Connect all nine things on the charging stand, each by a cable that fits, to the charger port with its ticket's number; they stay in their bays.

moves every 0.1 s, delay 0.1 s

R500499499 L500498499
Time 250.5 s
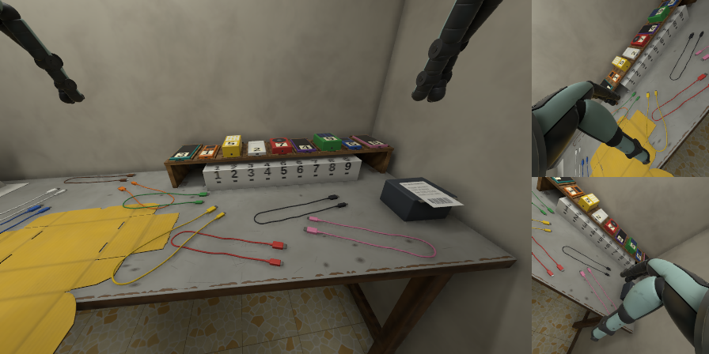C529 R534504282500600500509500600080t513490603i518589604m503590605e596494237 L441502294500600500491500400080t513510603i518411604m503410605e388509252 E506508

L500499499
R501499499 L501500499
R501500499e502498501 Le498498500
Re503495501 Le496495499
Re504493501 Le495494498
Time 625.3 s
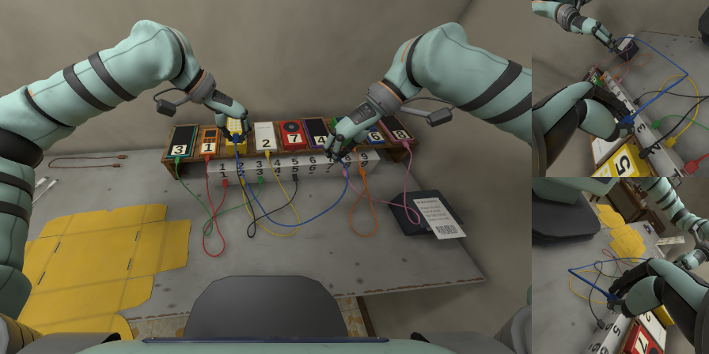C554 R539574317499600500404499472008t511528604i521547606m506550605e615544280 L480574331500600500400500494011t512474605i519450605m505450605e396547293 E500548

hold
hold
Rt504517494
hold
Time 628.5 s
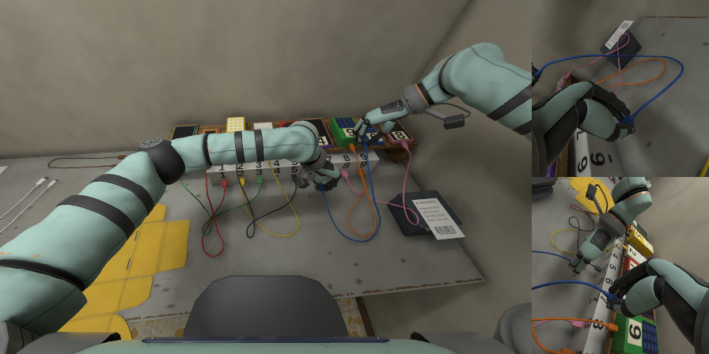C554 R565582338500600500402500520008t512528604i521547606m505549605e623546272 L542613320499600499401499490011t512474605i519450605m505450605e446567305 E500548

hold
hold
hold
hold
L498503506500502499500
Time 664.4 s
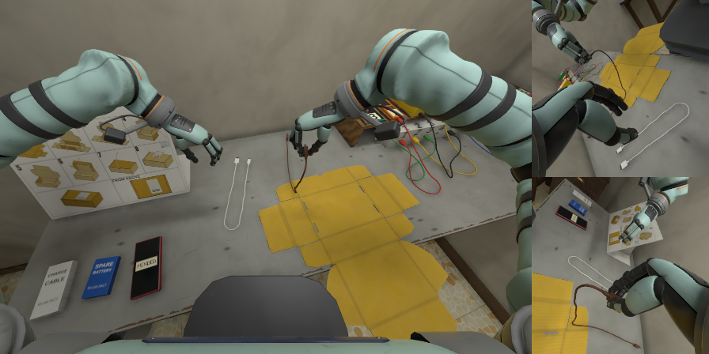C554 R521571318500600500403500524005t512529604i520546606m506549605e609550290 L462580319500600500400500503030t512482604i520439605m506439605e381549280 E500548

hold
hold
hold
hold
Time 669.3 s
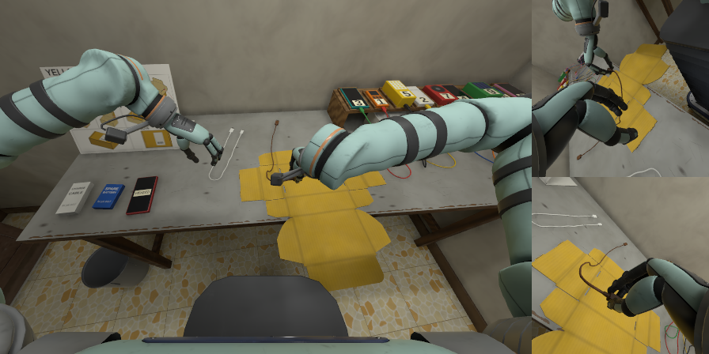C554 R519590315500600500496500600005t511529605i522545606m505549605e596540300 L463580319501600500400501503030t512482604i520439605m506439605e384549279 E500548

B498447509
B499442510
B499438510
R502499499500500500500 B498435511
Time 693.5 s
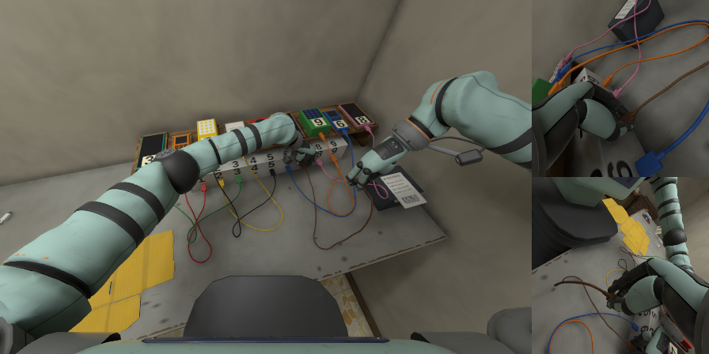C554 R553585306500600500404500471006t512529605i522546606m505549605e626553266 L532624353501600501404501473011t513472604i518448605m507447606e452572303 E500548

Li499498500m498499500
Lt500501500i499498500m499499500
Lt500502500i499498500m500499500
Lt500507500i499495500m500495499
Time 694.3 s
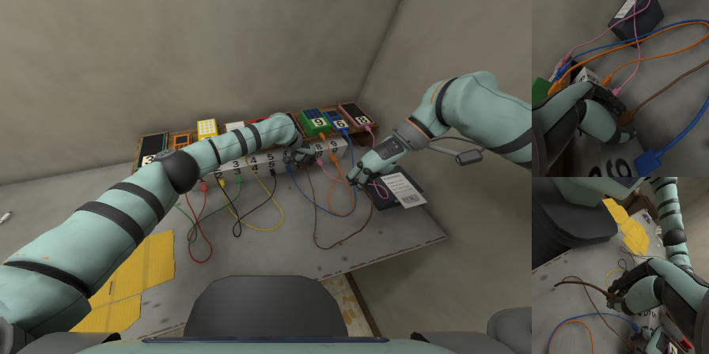C554 R553585306500600500404500471006t512529605i522546606m505549605e626553266 L532624352500600501404501472030t513481604i517438605m505439605e452572303 E500548

Lm501499500
Lm501500500
Lm500502500
Lm500502501
hold
R498499499 L499496498
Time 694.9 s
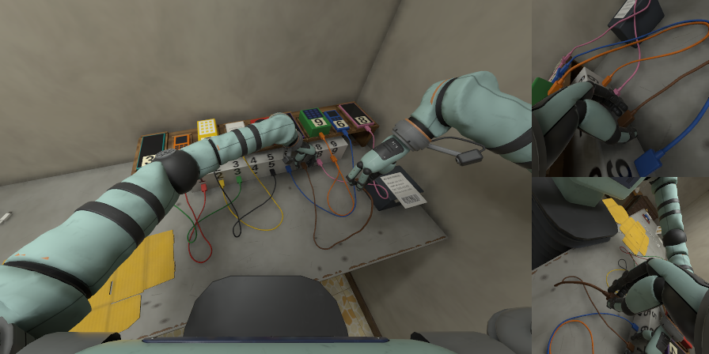C554 R553585306500600500404500471006t512529605i522546606m505549605e626553266 L532624352500600500404500472029t513481605i520440605m506440605e452572303 E500548

R494499502 L501486493
R488499505 L501475486499500500500
R484500507 L495465480499499501500
R481500510 L486459477e471477509
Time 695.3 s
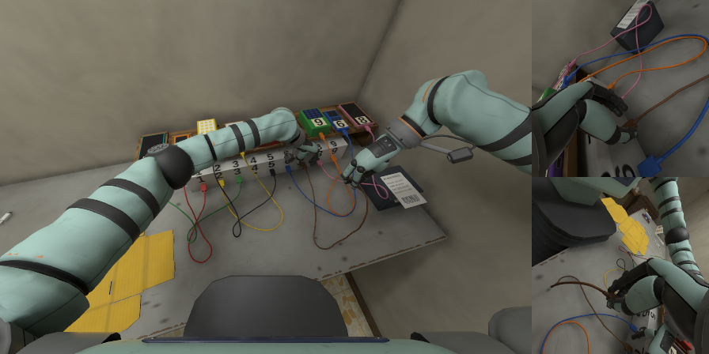C554 R550585308500600500404500471006t512529605i522546606m505549605e624554269 L533616348500600500404500472028t513481605i520440605m506440606e449570304 E500548

R479499510t505520492i495487495 L474462476499499500500
R479499510 L465467477499498500500
R480500510 L460469477499498500500
R480500510 L459470477499498500500
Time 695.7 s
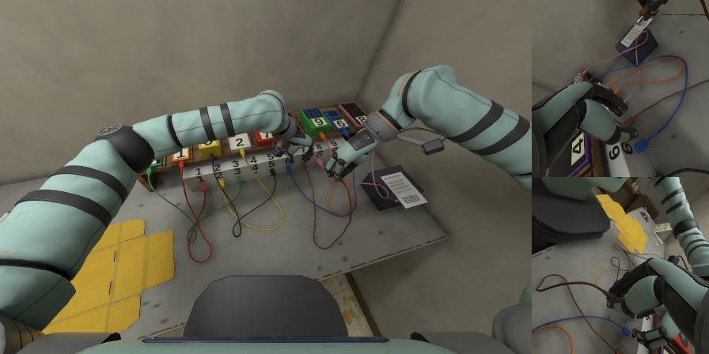C554 R541585312500600500404500471006t513530605i519547607m505549605e619557277 L521601338500600500405500469028t513481605i520440605m506440606e433560307 E500548

R480499510 L458471479499498500500
R481499510 L457474481499498501500
R480500511 L453481483499497501500
R480500511 L450486486499497500500
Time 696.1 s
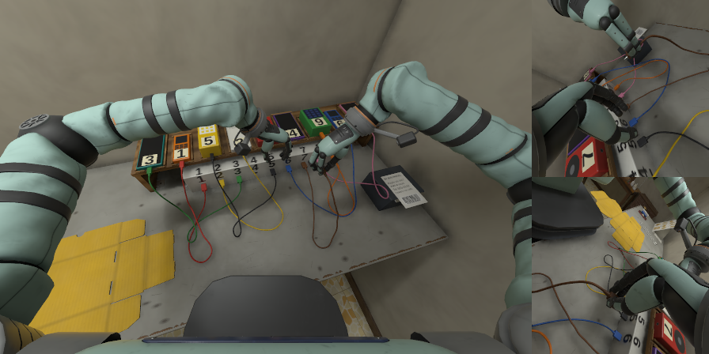C554 R532586318500600500404500471006t513530605i519547607m505549605e610559287 L500589329500600501406501465028t513481605i520440605m506440606e408551301 E500548

R480499510 L448490488499497500500
R480500510501501500500t503519492i498485493 L447492489499496501500
R481500510 L447493489498496501500
R481500510 L448493490499496500500
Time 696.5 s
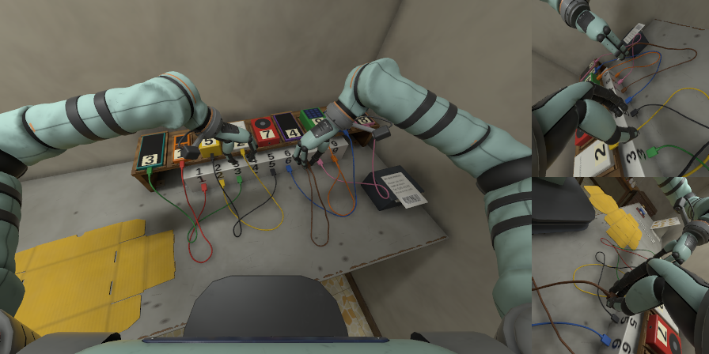C554 R523587324500600500404500472006t513529605i519547606m505549605e603560293 L477585324500600500409500460028t513481605i520440605m506440606e388547287 E500548

R481500510 L448493490499496500500
R482500511 L448493490499496501500
R482501511 L448493490499496501500
R482503510t502520492i498486494 L448493489499496501500
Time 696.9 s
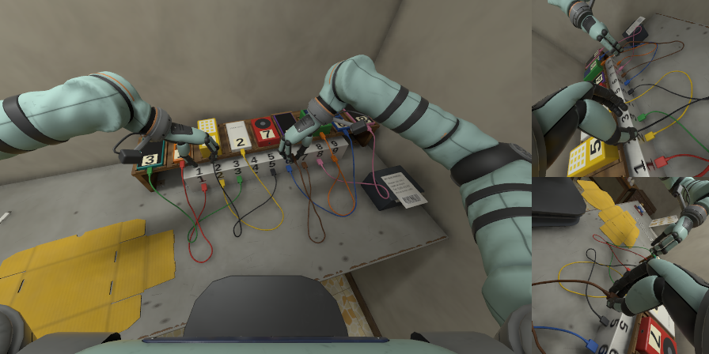C554 R516587328500600500404500472005t513529604i520547606m505549605e597561298 L457583320500600500411501455028t513481605i520440605m506440606e377543273 E500548

R482503510 L448493489499496501500
R483504509 L450493490500496500500
R486504508 L457493492500496500500
R490502506i494489496m500491496 L468494494499497501500
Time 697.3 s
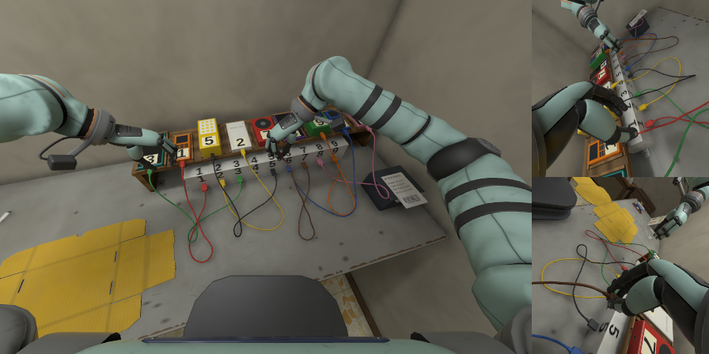C554 R507590334500600500404500472005t511529604i523545605m505550606e587562303 L433580316501600500414501448028t513481605i520440605m506440606e369532247 E500548

R495501503 L483497496
L495498498
Rt505519493i497487495
hold
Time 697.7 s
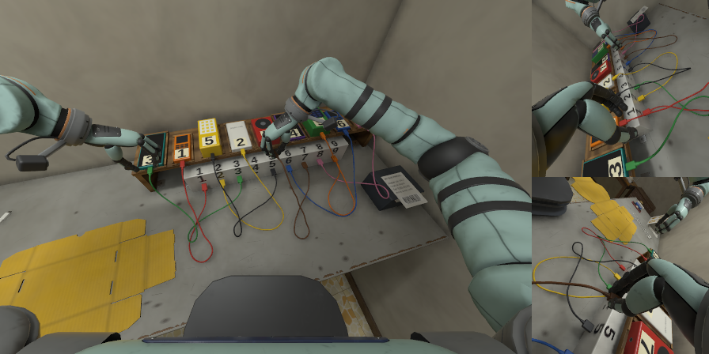C554 R505591335500600500404500472005t511530604i520546606m506550606e585562303 L428580315500600499415500448028t513481605i520440605m506440606e368529243 E500548

R501498498
hold
hold
Rt506520492i495489495 L502499499
hold
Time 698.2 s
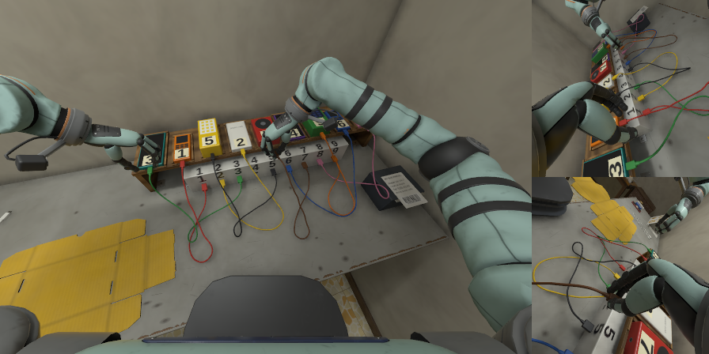C554 R505590334500600501404500472005t511529605i523544606m506550606e585562303 L428580315500600499415500448028t513481605i520440605m506440606e368529244 E500548

hold
hold
R500503506499503500500
R500508513499505500500
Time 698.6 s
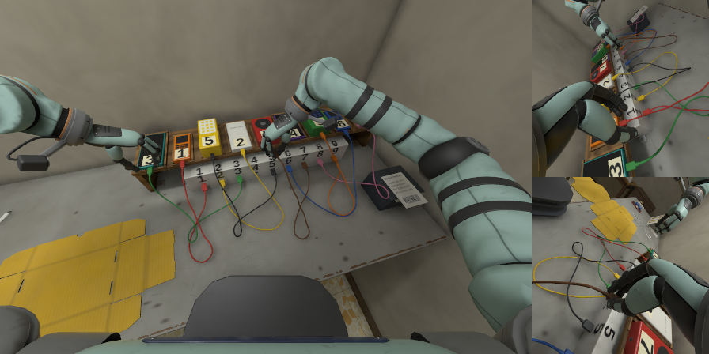C554 R505590334500600501404500472005t512529605i522545606m506549606e585562303 L428580315500600499415500448028t513481605i520440605m506440606e368529244 E500548

R500512518500506500500
R499514522500507500500
R499513521500507501500
R499510517501505501500
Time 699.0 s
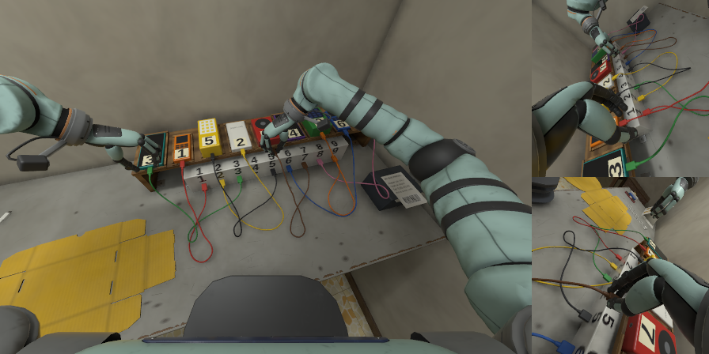C554 R505596343500600499402500481005t512529605i522545606m506549606e581565304 L428580315500600499415499448028t513481605i520440605m506440606e368529244 E500548

R499507512
R499504508501501500500
R500502505
R500501503
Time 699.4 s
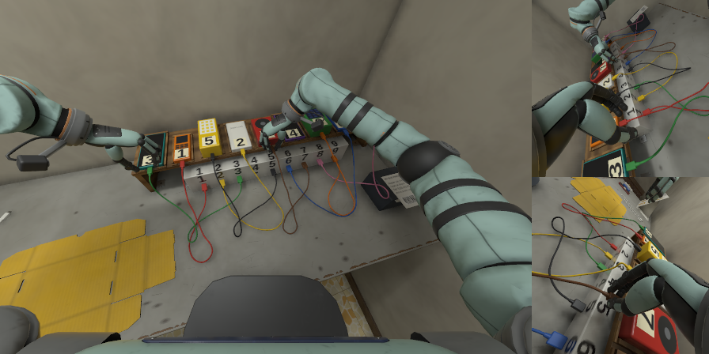C554 R504600349500600499401499486005t512529605i522545606m506549606e577566305 L428580315500600499415500448028t513481605i520440605m506440606e368529244 E500548

R500500501
Rt506520492i495488494
R501499499
hold
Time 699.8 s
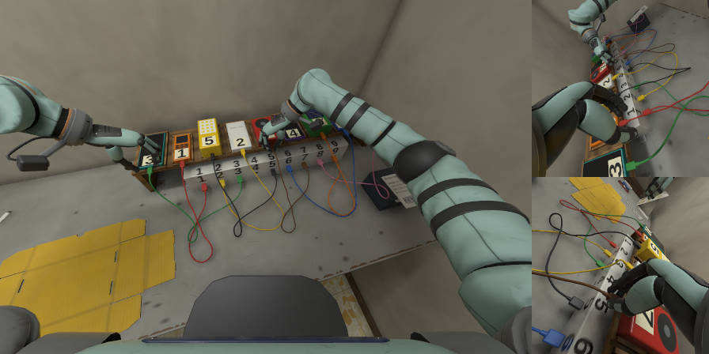C554 R503601350500600499401500486005t513529605i522545606m506549606e576567305 L428580315500600499415500448028t513481605i520440605m506440606e368529244 E500548

hold
hold
R502498499
R501498501
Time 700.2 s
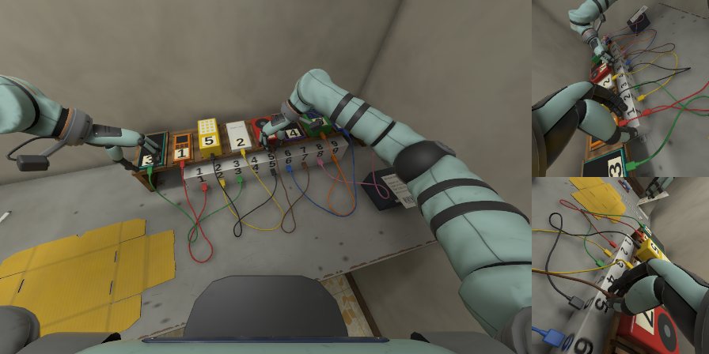C554 R503601350500600499401500486006t514529605i522546606m506549605e576567305 L428580315500600499415500448028t513481605i520440605m506440606e368529244 E500548

R500498503
R501499503
hold
R502498500
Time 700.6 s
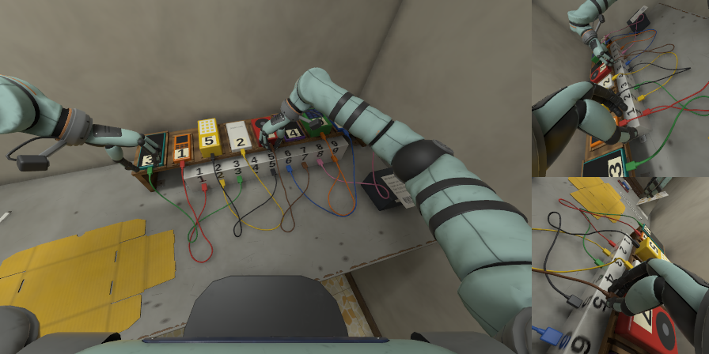C554 R503601352499600499401499486006t514529605i522546606m506549605e575566305 L428580315500600499415500448028t513481605i520440605m506440606e368529244 E500548

R502499501
R502499501
hold
hold
